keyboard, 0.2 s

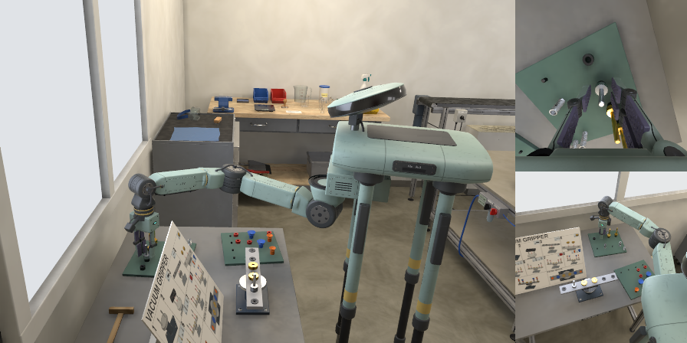R -352 812 1302, 0 100 0, -90 0 44, 34. Base. Camera 860, 1 36 93, 100 -4 0

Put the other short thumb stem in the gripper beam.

> f6
